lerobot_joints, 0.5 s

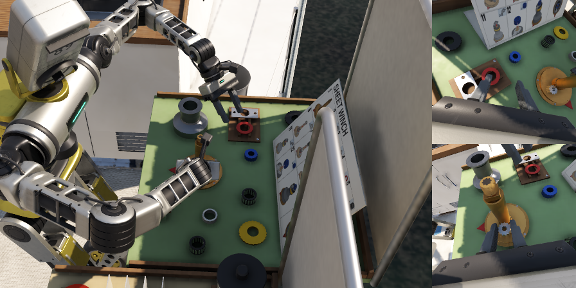R joints 100 21 -114 97 -44 33 -55, 399 83 68, -15 69 -70, 98 21 0, 26. L joints 21 82 -24 123 -102 52 7, 443 294 82, 55 -33 -77, -51 -86 0, 51. Torso joints 405. Base. Camera 637 -815 1184, -14 66 -74, 97 25 3
{"right_j1.pos": 99.7, "right_j2.pos": 21.1, "right_j3.pos": -114.2, "right_j4.pos": 97.3, "right_j5.pos": -44.2, "right_j6.pos": 33.4, "right_j7.pos": -55.1, "right_grip.pos": 24, "left_j1.pos": 20.6, "left_j2.pos": 82.0, "left_j3.pos": -23.9, "left_j4.pos": 123.2, "left_j5.pos": -102.5, "left_j6.pos": 51.9, "left_j7.pos": 7.3, "left_grip.pos": 47, "t1.pos": 404.5, "forward.pos": 0.0, "left.pos": 0.0, "turn_left.pos": 0.0}

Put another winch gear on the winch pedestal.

{"right_j1.pos": 99.7, "right_j2.pos": 21.1, "right_j3.pos": -114.2, "right_j4.pos": 97.2, "right_j5.pos": -44.2, "right_j6.pos": 33.5, "right_j7.pos": -55.2, "right_grip.pos": 0, "left_j1.pos": 21.7, "left_j2.pos": 79.8, "left_j3.pos": -24.1, "left_j4.pos": 122.8, "left_j5.pos": -117.6, "left_j6.pos": 59.9, "left_j7.pos": 31.3, "left_grip.pos": 47, "t1.pos": 404.5, "forward.pos": -0.2, "left.pos": 0.0, "turn_left.pos": 0.0}
